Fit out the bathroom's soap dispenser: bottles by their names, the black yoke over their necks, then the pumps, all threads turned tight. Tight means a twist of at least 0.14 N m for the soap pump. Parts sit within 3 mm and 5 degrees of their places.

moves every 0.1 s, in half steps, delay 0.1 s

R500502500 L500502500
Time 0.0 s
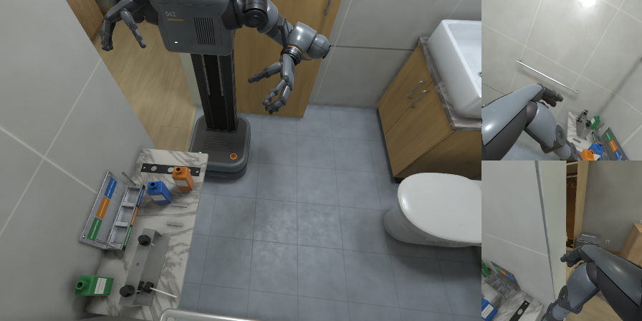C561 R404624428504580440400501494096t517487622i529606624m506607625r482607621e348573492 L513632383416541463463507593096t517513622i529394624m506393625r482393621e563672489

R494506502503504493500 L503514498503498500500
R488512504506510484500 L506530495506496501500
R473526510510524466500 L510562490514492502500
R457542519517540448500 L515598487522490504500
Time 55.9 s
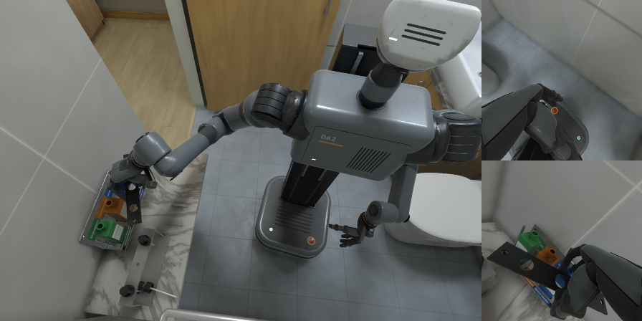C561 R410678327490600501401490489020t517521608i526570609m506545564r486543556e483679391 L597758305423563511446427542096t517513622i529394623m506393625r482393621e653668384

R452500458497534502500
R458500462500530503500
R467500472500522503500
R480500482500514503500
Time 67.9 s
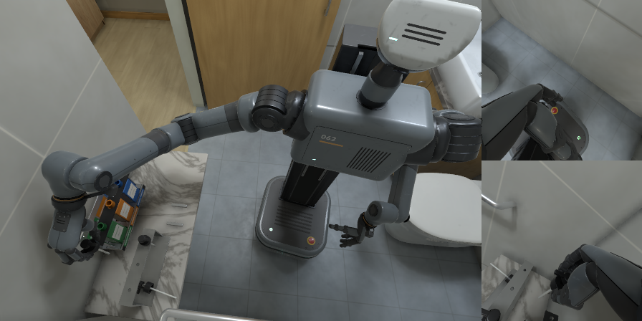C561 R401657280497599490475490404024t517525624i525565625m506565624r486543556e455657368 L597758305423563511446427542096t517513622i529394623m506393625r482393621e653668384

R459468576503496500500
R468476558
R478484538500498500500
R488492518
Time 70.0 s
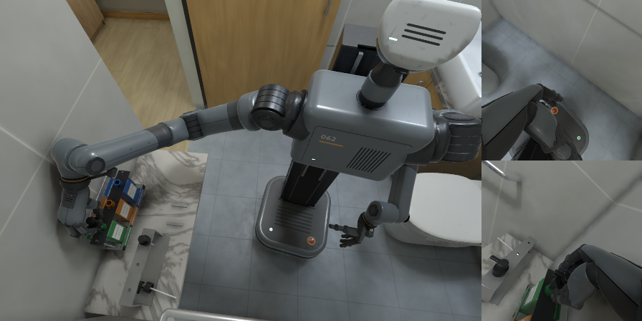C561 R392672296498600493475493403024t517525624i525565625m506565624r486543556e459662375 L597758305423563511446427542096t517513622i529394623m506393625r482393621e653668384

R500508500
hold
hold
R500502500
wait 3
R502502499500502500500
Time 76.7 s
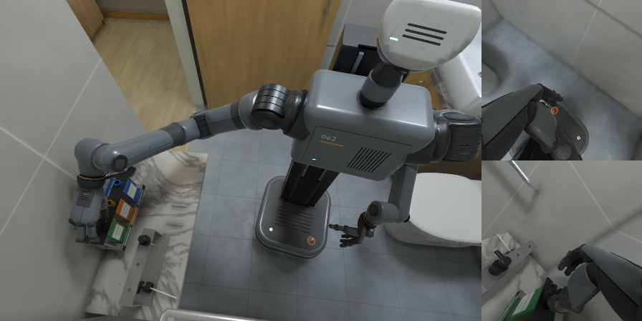C561 R396671294477595480493477403052t517513624i527581625m506581624r487540566e465668380 L597758305423563511446427542096t517513622i529394623m506393625r482393621e653668384

R485506506511512477500t499496501i500500501m500501501
R494504505506506488500t499492501
R497504502502502496500i500499500m500499500
hold
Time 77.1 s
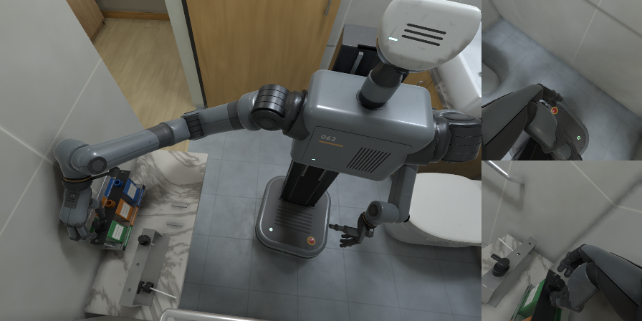C561 R393673296497599490478490403040t517520623i526576625m506576624r487540566e460663376 L597758305423563511446427542096t517513622i529394623m506393625r482393621e653668384

R500502500500500500500
hold
hold
R500512500t500501500
R500524500t500502500i500498500m500498500
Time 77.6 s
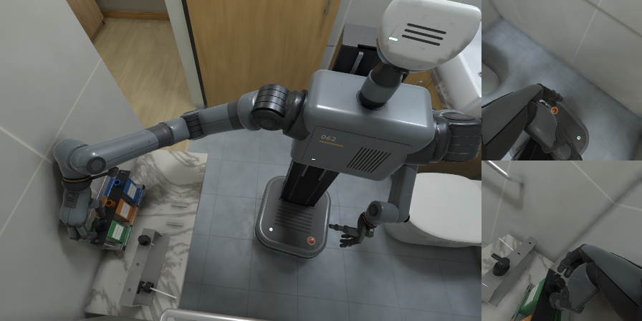C561 R392673296498600491478490403041t517518623i526575625m506575624r487540567e460662376 L597758305423563511446427542096t517513622i529394623m506393625r482393621e653668384

R500530500t500508500i499492500m500492500
R501530502t500511500i499488500m500489500
R501520502t500502500i500499500m500499500
Rt501509498i500498499m500498499r500500498
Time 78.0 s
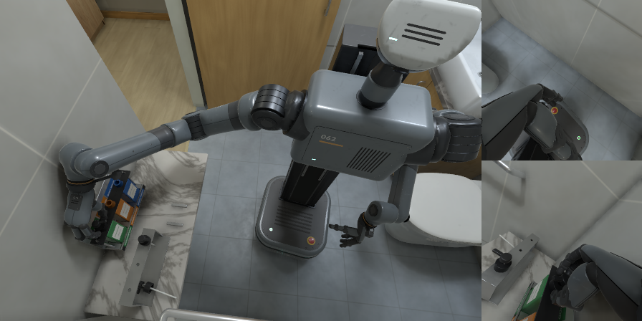C561 R392679297498600491478490403028t517524623i525568625m506568624r487540567e461664377 L597758305423563511446427542096t517513622i529394623m506393625r482393621e653668384

Rt502520494i499493497m500493497r500500497
R499502498499502498500t503527491i499488496m500488495r500500497
R499502498499514498500t502521493i499490497m500489496r500500497
R499500498500528500500t501516496i499491498m500490497r500500497
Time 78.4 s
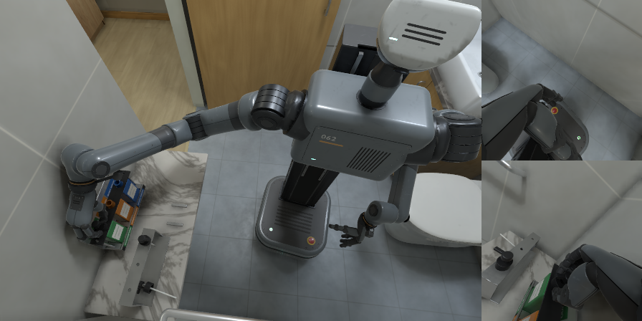C561 R393679297499600490477490403024t517528622i525567624m506569624r487541564e462665377 L597758305423563511446427542096t517513622i529394623m506393625r482393621e653668384

R502502499500544500500r500500497
R502502499500556500500t503517495r500500497
R502502499502562499500t505521494i499491498m500489496e519526496
R500502497500564500500t506524492i499490497m500487495r500501497
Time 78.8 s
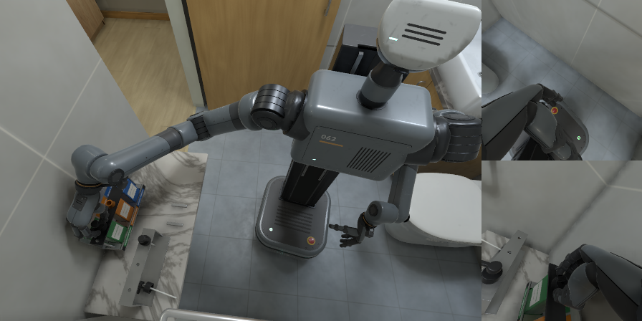C561 R392679296496600491454490412024t514527623i525566624m506569624r487541561e465668379 L597758305423563511446427542096t517513622i529394623m506393625r482393621e653668384

R499502496500566500500t507526491i499489497m500486495
R500502497501562502500t508526491
R499502498501552502500t510526491r500501499
R500502500500538500500m500485495
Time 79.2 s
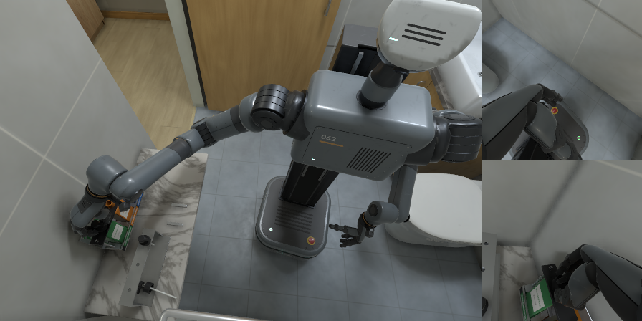C561 R392679296492600495416490446023t512528622i525565624m506569624r487542557e468673375 L597758305423563511446427542096t517513622i529394623m506393625r482393621e653668384

R498502501500522500500
Rt512525491m500488495
hold
Rt513524492i499490497
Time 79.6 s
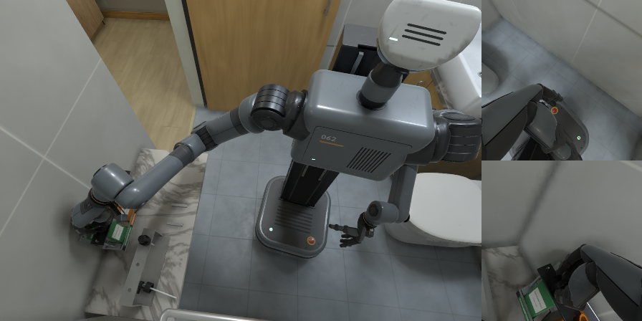C561 R392679296490599496409490461023t511527622i525566624m506567624r486542557e468674372 L597758305423563511446427542096t517513622i529394623m506393625r482393621e653668384

Rt510518495i499493498m500492497
R500500500502496499500t503506499i500498499m500497499
R500500500502488499500t499500500i500501500m500501500
R498500501500484500500t500499500i500501500m500501500
R501496502498484501500t500499500i500502500m500502500
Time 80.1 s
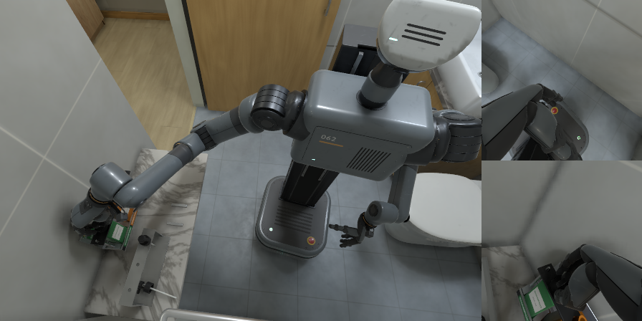C561 R392679296491600497411490456025t511526623i525567624m506568624r486542557e468673373 L597758305423563511446427542096t517513622i529394623m506393625r482393621e653668384

R501488502500488500500t501499500i500502500m500502500
R500478500500492500500t501494500i501506500m500505500r500499501
R500464500500492500500t504493500r500499505
R502454499500492500500t504496500r500498506
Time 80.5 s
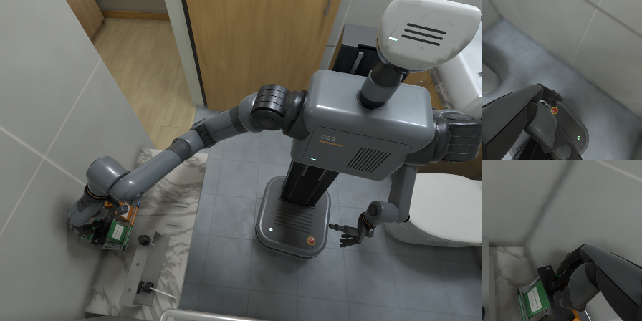C561 R392677296491600496415490449030t511524623i526569624m506570624r486542557e467672374 L597758305423563511446427542096t517513622i529394623m506393625r482393621e653668384

R500460500500494500500t504499501r500499506
R503472500500494500500i500501501r500499505
R512488499499490498500
R525498494500484500500t501500500m500501500r500500502
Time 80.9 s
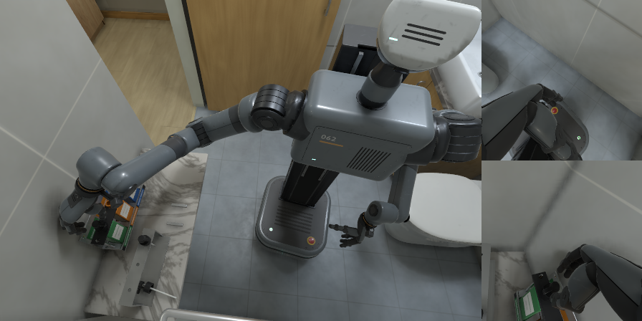C561 R393668296491600495418490444039t516519624i526574624m506574624r487540564e464669373 L597758305423563511446427542096t517513622i529394623m506393625r482393621e653668384

R546508489500472500500
R566514485500460500500
R580528482500450500500
R585540481499444498500t500499500i500501500
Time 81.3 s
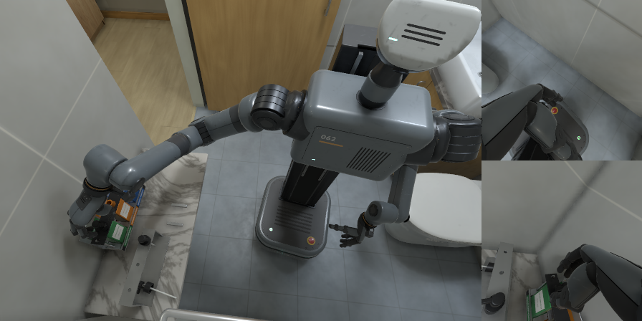C561 R402669294493600493431490428040t517519624i526575625m506575624r487540566e466671376 L597758305423563511446427542096t517513622i529394623m506393625r482393621e653668384

R576550482499446498500
R561550486500454500500
R543540488499466498500
R527526493499480498500
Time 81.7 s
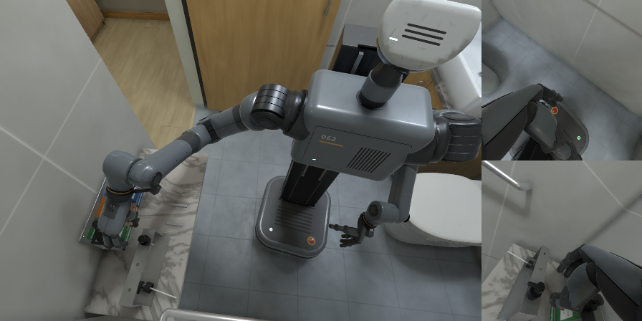C561 R418678290496600491463490408041t517518624i526575625m506575624r487540566e472675381 L597758305423563511446427542096t517513622i529394623m506393625r482393621e653668384

R513514498502490499500
R504508499502496499500
hold
R500502500
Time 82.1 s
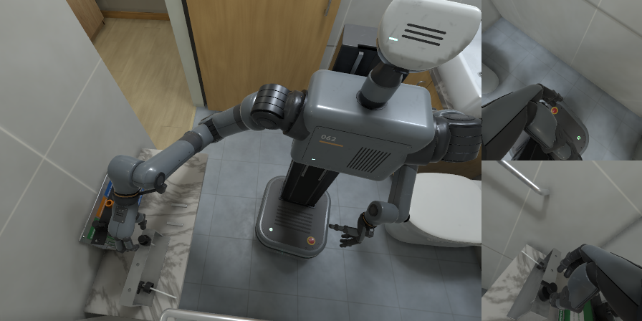C561 R422681289498600491473491404041t517518624i526576625m506575624r487540566e473676382 L597758305423563511446427542096t517513622i529394623m506393625r482393621e653668384

hold
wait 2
R500510500
R502518499t500501500
R503530500i500499500
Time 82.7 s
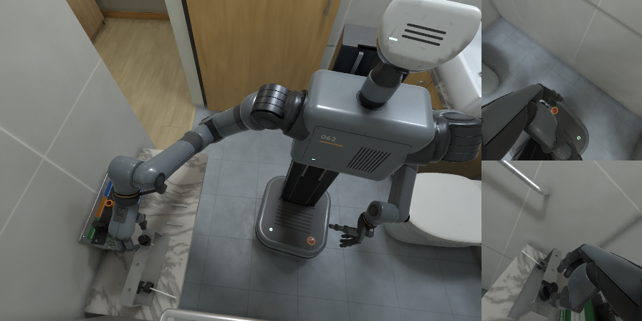C561 R422682289498600491472491404041t517518624i526576625m506575624r487540566e474676382 L597758305423563511446427542096t517513622i529394623m506393625r482393621e653668384

R501540502498500501500
R500546500
R500546500t500503500i500496500m500498501
R500534500t500508500i499494500m500492501
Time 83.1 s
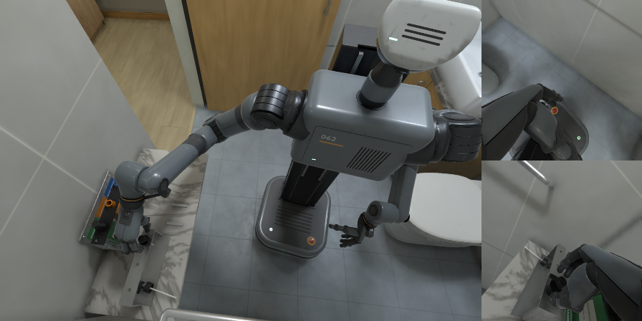C561 R422691289498599490473490404040t517519624i526575625m506575624r487540566e477678383 L597758305423563511446427542096t517513622i529394623m506393625r482393621e653668384

R502524499t500510500i499494500m500489500
Rt500504500i499493500m500494500
R500506500t500500499i500498499m500499499
Rt501510497i500495498m500494497r500500499
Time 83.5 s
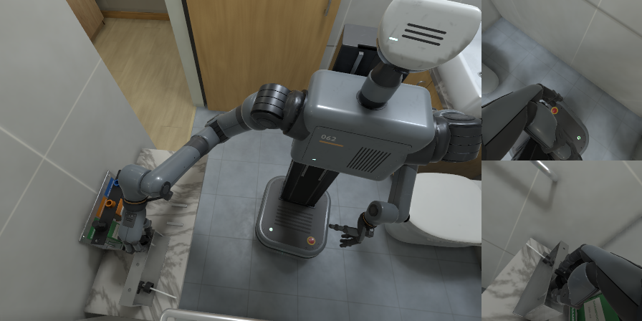C561 R422694289497599490473490404026t517525624i525568625m506568625r487540566e479679384 L597758305423563511446427542096t517513622i529394623m506393625r482393621e653668384

Rt502521494i499491497m500490496r500500497
Rt502523493i499490497m500489496
Rt502519495i499492498m500490497r500500497
R500502500t502518495r500500497
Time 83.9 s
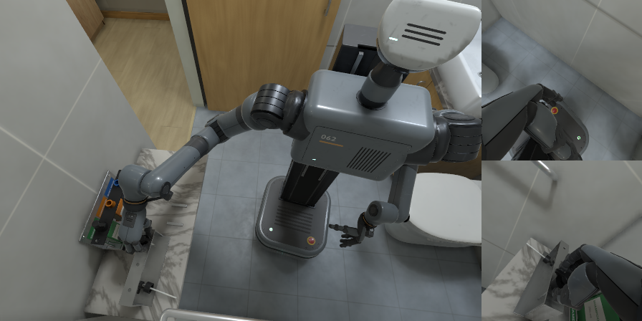C561 R422695289497599490473490404024t517527623i525566624m506568624r487540564e479680384 L597758305423563511446427542096t517513622i529394623m506393625r482393621e653668384

Rr500500497
Rt502517495m500491497r500500497
hold
R500500500t502516496i499493498r500501497
R500490500t502515496
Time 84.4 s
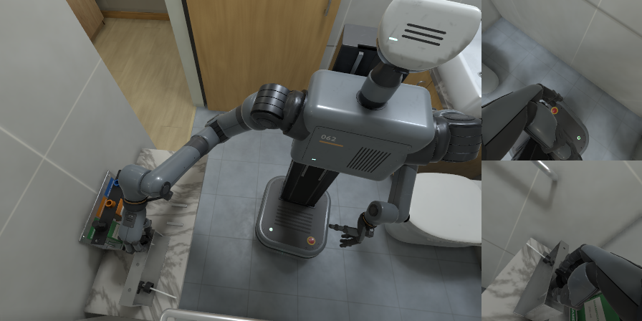C561 R422695289497599490473490404024t517527623i525566624m506568624r487540560e479680384 L597758305423563511446427542096t517513622i529394623m506393625r482393621e653668384

R500474500
R500452500m500492497r500501499
R500432500
R500420500
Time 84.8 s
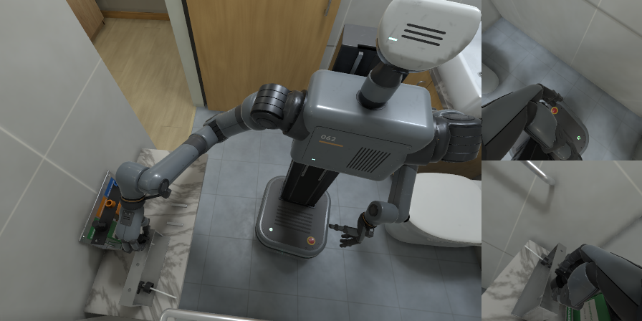C561 R422689289497599490472490404024t517527623i525566624m506568624r487541557e477678383 L597758305423563511446427542096t517513622i529394623m506393625r482393621e653668384

R498418504
R486426515500498500500
R470432527
R453442544502498499500
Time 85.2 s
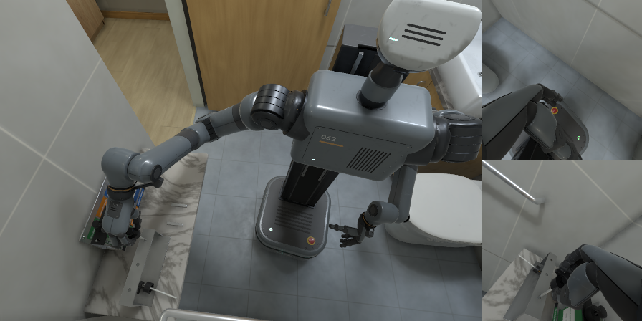C561 R421672290497599490473490404024t517527623i525566624m506568624r487542557e470673381 L597758305423563511446427542096t517513622i529394623m506393625r482393621e653668384

R439450556502496499500
R433454561500496500500
R433456561500496500500t501516495m500491497r500501499
R434456562501496502500t501519495i499492498m500490497
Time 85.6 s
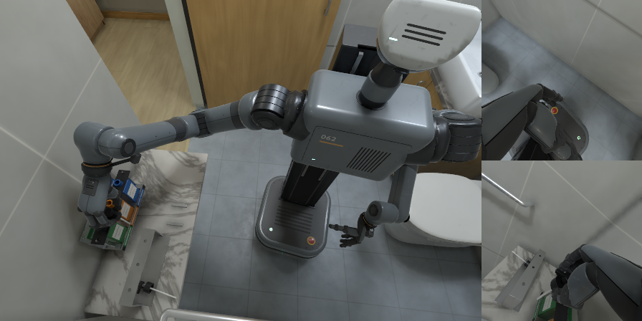C561 R409660301498600490475490404024t517527623i525566624m506568624r487542557e464666381 L597758305423563511446427542096t517513622i529394623m506393625r482393621e653668384

R440460558501496502500t501521493i499491497m500489496
R454472543t502522493i499490497m500488496
R471484525
R487492512500500500500t502518495i499492498m500489496
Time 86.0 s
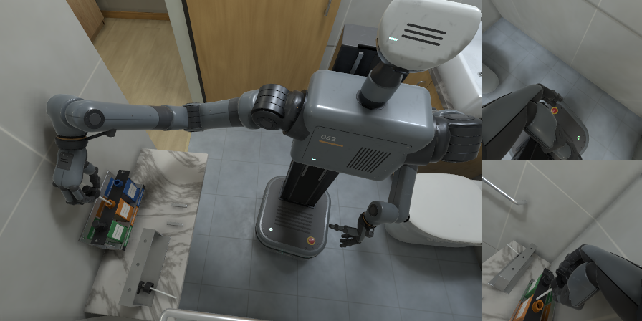C561 R397651312498600490478490403023t516527623i525566624m506568624r486543556e459659381 L597758305423563511446427542096t517513622i529394623m506393625r482393621e653668384

R494498505t502514496i500494499m500491497
R498500501m500492497
Rt502513496
hold
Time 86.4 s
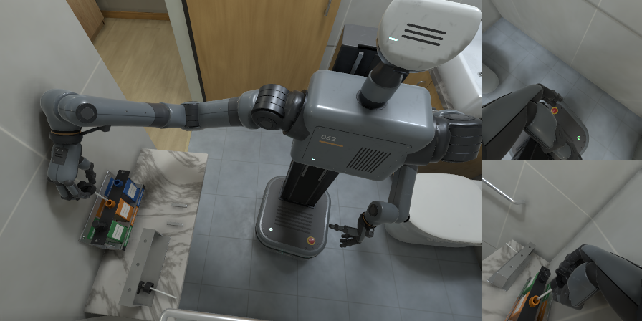C561 R394650315498600490478490403024t517527623i525567624m506568625r486543556e458657381 L597758305423563511446427542096t517513622i529394623m506393625r482393621e653668384

hold
hold
R500504500t501515496m500491497
R500508500500498503500
R502516499498498504500
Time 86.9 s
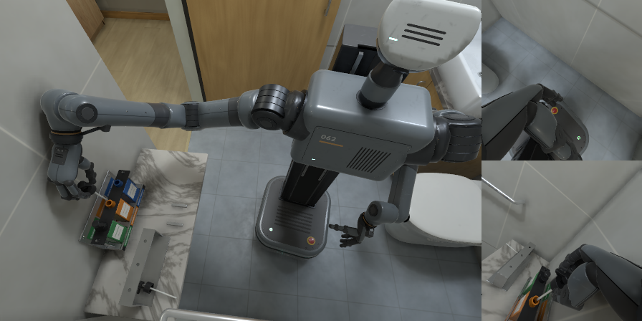C561 R394650315498600490478490403024t517527623i525566624m506568624r486543556e458657381 L597758305423563511446427542096t517513622i529394623m506393625r482393621e653668384

R502522499497498502500
R500532500
R500540500
R502552499
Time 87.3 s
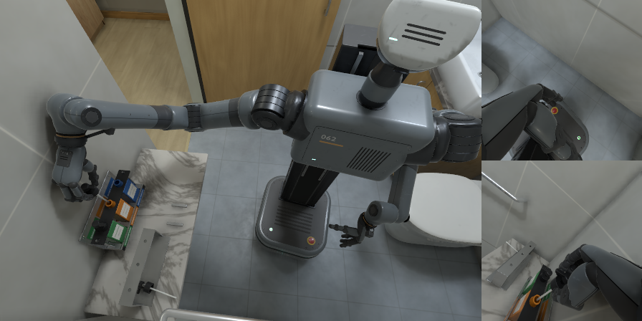C561 R394654315497599489480488403024t517527623i525566624m506568624r486543556e460660381 L597758305423563511446427542096t517513622i529394623m506393625r482393621e653668384

R502562499
R500568500
R500566500
R500550500
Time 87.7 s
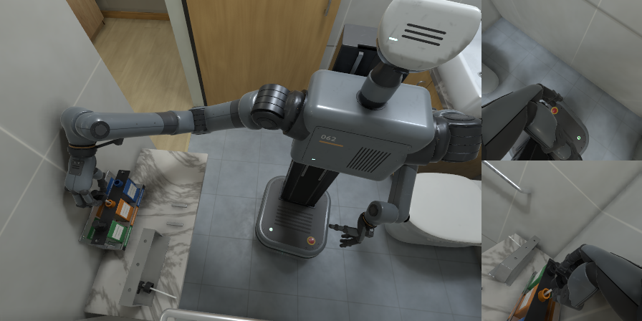C561 R395666314497599489480488403024t517527623i525566624m506568624r486543556e464666383 L597758305423563511446427542096t517513622i529394623m506393625r482393621e653668384

R500534500
R501518502
hold
R500502500
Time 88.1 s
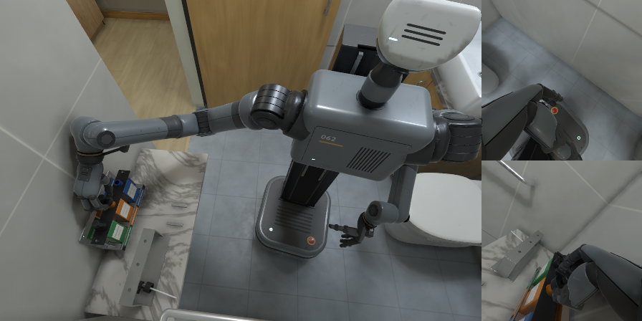C561 R395674315497599489480488403024t517527623i525566624m506568624r486543556e467669383 L597758305423563511446427542096t517513622i529394623m506393625r482393621e653668384

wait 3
R502504499
R502506499
R500510500
R500514500498500501500
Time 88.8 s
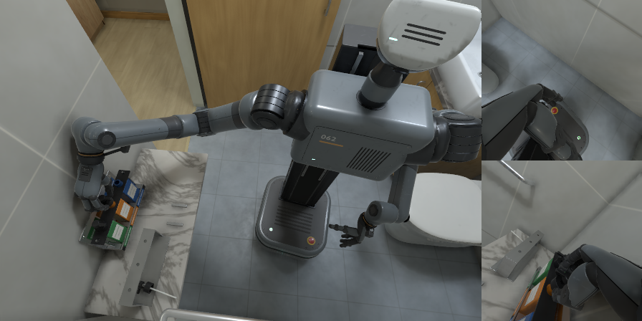C561 R395675315497599489480488403024t517527623i525566624m506568624r486543556e467669383 L597758305423563511446427542096t517513622i529394623m506393625r482393621e653668384

R500514500
R500510500
R500506500
hold
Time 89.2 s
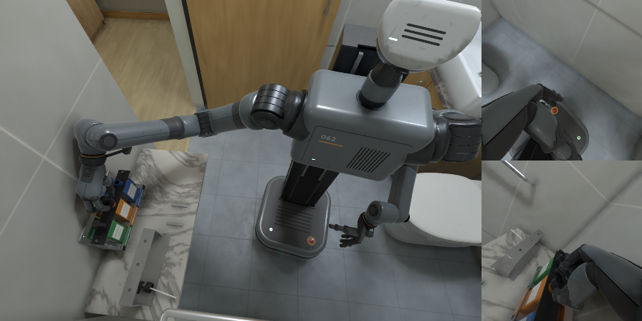C561 R395677315496599488480487403024t517527623i525566624m506568624r486543556e468670383 L597758305423563511446427542096t517513622i529394623m506393625r482393621e653668384

hold
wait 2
R500504500
R500506500t501511498i500495499m500493498
Rt500504499i500498499m500498499
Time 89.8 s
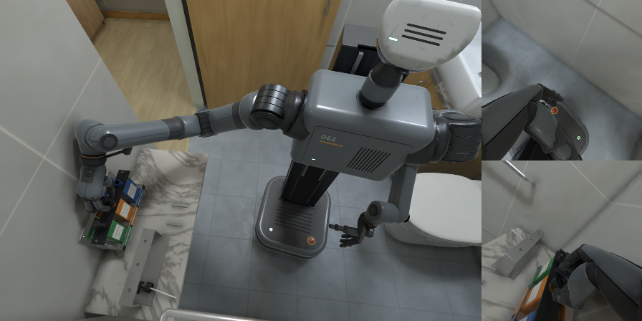C561 R395677315496599488480487403024t517527623i525566624m506568624r486543556e468670383 L597758305423563511446427542096t517513622i529394623m506393625r482393621e653668384

R500500500t500499500i500501500m500501500
R499500498502500496500t500499500i500501500m500501500
R498496497503498498500t500498500i500502500m500502500
R502486496497492512500t500498500i500502500m500502500
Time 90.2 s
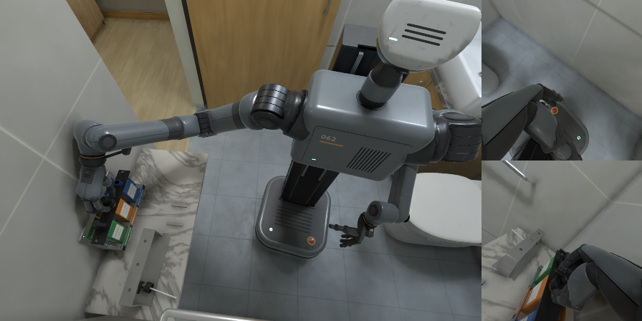C561 R394678314498599489480489403028t517524623i525568625m506569625r486543556e468670383 L597758305423563511446427542096t517513622i529394623m506393625r482393621e653668384

R511478495486486532500t500495500i501507500m500506500r500499502
R523470494479480547500t500488500i501512500m500510500r500499505
R529466489477480551500t500483500i501514500m500513500r500499505
R534478478485486533500t500489500r500499505
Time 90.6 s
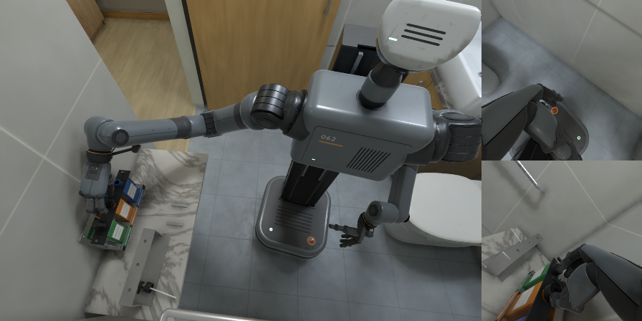C561 R397672312474594477496475403046t517516623i526578625m506578625r487542559e472674385 L597758305423563511446427542096t517513622i529394623m506393625r482393621e653668384

R531496468t500496500r500499505
R518504453500498503500r500499505
R502504444
R479502451
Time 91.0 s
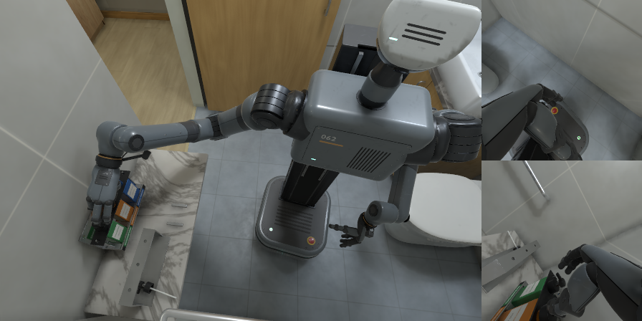C561 R401670304466590472503471404061t516507623i527584625m506585625r487541566e477678385 L597758305423563511446427542096t517513622i529394623m506393625r482393621e653668384

R458502462
R447502484t500503500
R444504508
R454504535t499502501
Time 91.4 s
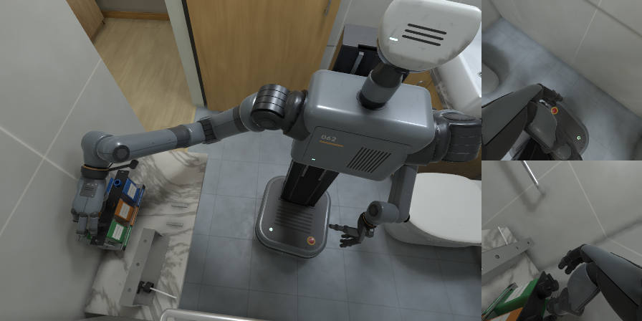C561 R393670298466590472503471404060t518509623i527585625m506585625r487540566e471675379 L597758305423563511446427542096t517513622i529394623m506393625r482393621e653668384

R473504551
R498504558500500500500
R521504554t499497500
R541504537
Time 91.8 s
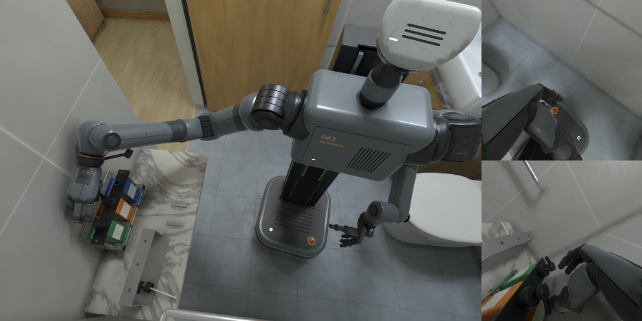C561 R389670308466590471503471404056t516512624i527585625m506585625r487540566e470673382 L597758305423563511446427542096t517513622i529394623m506393625r482393621e653668384

R553504516t500496499
R556504489t501496499
R547502466
R527502449
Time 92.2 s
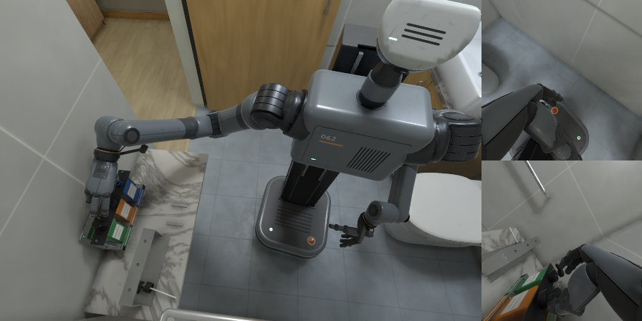C561 R399670310466590471503471404061t515507623i527585625m506585625r487540566e477677387 L597758305423563511446427542096t517513622i529394623m506393625r482393621e653668384

R504502443t502500500
R478502449t502502500
R459502460t502503501
R447504484t501504501
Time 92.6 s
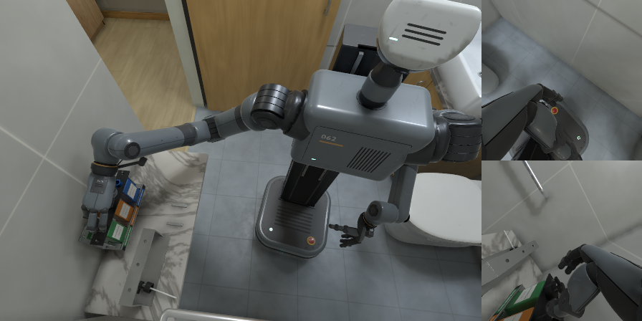C561 R398670300466590472503471404064t517505623i527585625m506585625r487540566e474677382 L597758305423563511446427542096t517513622i529394623m506393625r482393621e653668384

R444504508t500505501
R453502534
R470502551
R498504558t498500499
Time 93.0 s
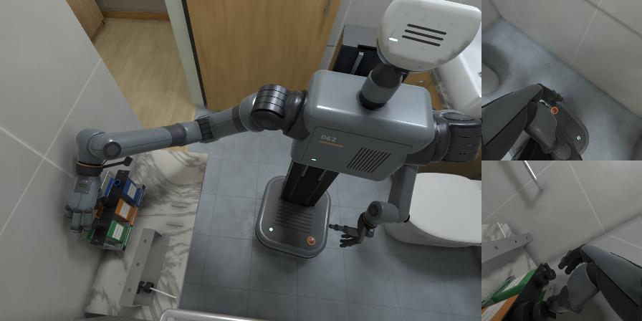C561 R389671301467590472503471404058t519511624i527585625m506585625r487540566e469673379 L597758305423563511446427542096t517513622i529394623m506393625r482393621e653668384

R522506555t498498499
R541504537t499496499
R553504516t499495500
R551504493t500496500
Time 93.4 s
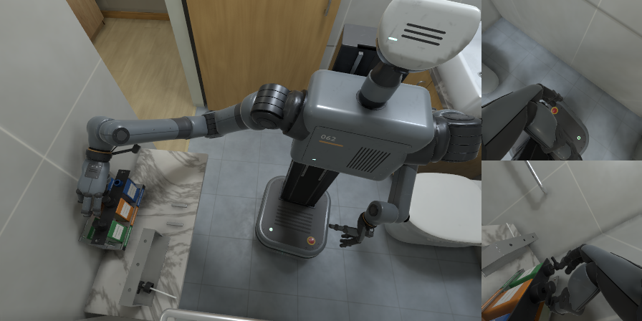C561 R392671311466590471503471404057t516512623i527585625m506585625r487540566e474675385 L597758305423563511446427542096t517513622i529394623m506393625r482393621e653668384

R544502476t501497500e519516496
R527502473
R513502481
R502500496t502502500
